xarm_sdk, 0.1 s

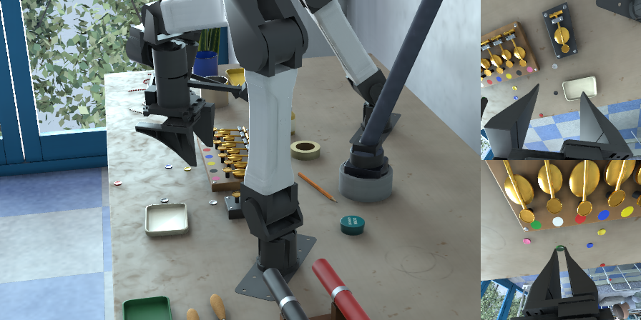R 403 -31 47, 23 18 -96, -61 79 0, 14. L 254 177 118, -1 -4 -100, -8 100 -4, 75. Camera -344 1312 705, 38 -82 -43, -91 -41 -3
right.set_servo_cartesian([402.8, -30.8, 47.0, 179.9, 16.8, -142.4])
right.set_gripper_position(158)
left.set_servo_cartesian([254.2, 177.3, 118.2, -177.5, -0.7, -175.7])
left.set_gripper_position(850)

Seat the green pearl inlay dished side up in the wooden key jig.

right.set_servo_cartesian([391.5, -46.1, 59.4, 179.9, 11.4, -143.5])
right.set_gripper_position(136)
